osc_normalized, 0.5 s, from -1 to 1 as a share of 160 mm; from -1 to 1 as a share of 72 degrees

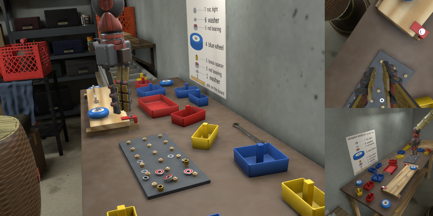R 461 -151 133, 0 1 -100, 86 52 0, 16. Base. Camera 274 -959 387, 35 88 -31, 92 -39 -7

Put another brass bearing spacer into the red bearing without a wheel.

[0.012, -0.740, -0.002, 0.000, 0.000, -0.117, 0.75, 0.000, 0.000, 0.000]
